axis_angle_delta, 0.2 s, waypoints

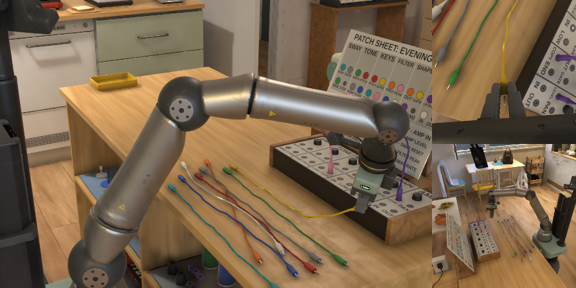R 539 -211 104, 16 33 -93, 80 51 32, 11. Base. Camera -234 -982 677, 45 80 -39, 87 -49 0

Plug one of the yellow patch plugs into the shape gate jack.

position: 1.1 1.7 1.0; rotation: -0.60 -0.55 0.58 15.7; gripper: 0.0
base: 0.0 0.0 0.0
